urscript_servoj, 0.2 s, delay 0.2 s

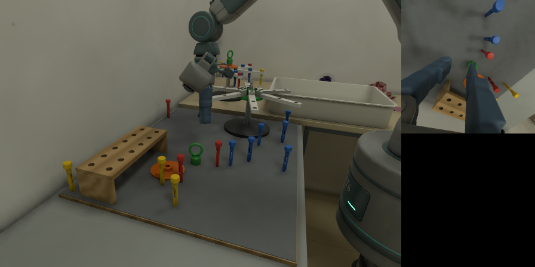R joints 7 34 96 8 53 -26, 590 -45 140, -4 11 -99, -24 96 12, 35. Torso joints 142. Base. Camera 485 648 409, 15 -90 -41, -98 -18 3
servoj([0.1277, 0.5982, 1.6776, 0.1342, 0.9240, -0.4604])
rq_move(156)
set_torso([0.142])
set_base([0.000, 0.000, 0.0000])

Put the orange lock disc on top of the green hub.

servoj([-0.0185, 0.7561, 1.5073, 0.1399, 0.9004, -0.2206])
set_base([0.000, 0.000, -0.0002])
